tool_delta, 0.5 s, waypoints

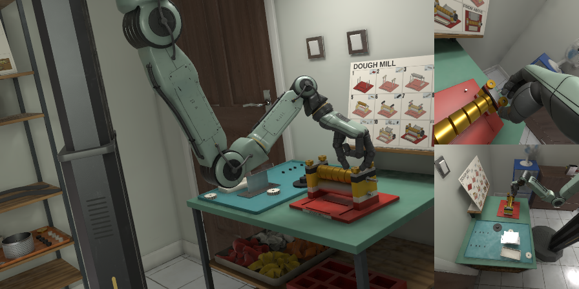R 341 385 1324, 0 100 0, 84 0 -54, 30, tips 19 31 148, 31 80 150, 8 81 150, -13 49 79. Base. Camera 1300, -3 20 98, 99 16 0

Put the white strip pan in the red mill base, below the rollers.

R528447447500500486487t500507500i500493500m500493500r500500500
